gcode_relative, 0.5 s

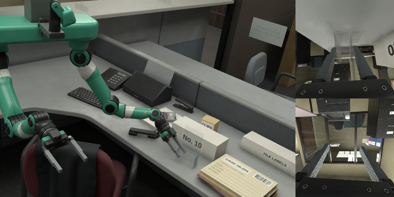R 654 -88 366, 97 16 -16, -14 98 12, 80. L 383 613 46, 77 29 -57, -35 94 0, 43. Base. Camera 1569 -453 1111, -74 51 -44, 51 85 12

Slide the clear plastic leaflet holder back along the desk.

T2 G91 G1 X-16.6 Y-0.8 Z0.1 A0.1 B-0.4 C-3.8 S40.0
